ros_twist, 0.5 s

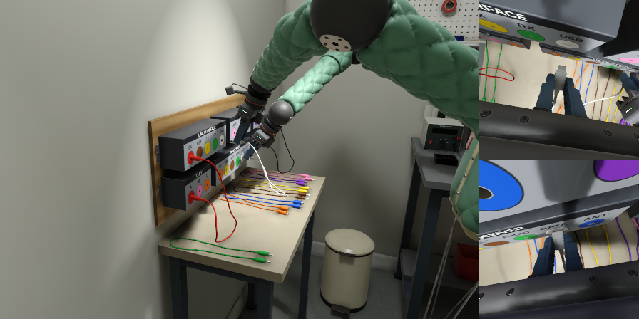R 853 -89 932, 57 1 -82, 0 -100 -1, 16. L 816 106 1045, 38 0 -92, 0 -100 0, 16. Base. Camera 424 1116 1321, 34 -89 -30, -93 -36 1

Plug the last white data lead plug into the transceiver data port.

right_twist: {linear: {x: -0.009, y: 0.001, z: -0.004}, angular: {x: -0.01, y: 0.01, z: 0.00}}
right_gripper: {position: 0.027}
left_twist: {linear: {x: 0.003, y: 0.000, z: -0.002}, angular: {x: 0.00, y: 0.00, z: 0.00}}
left_gripper: {position: 0.000}
cmd_vel: {linear: {x: 0.000, y: 0.000}, angular: {z: 0.000}}
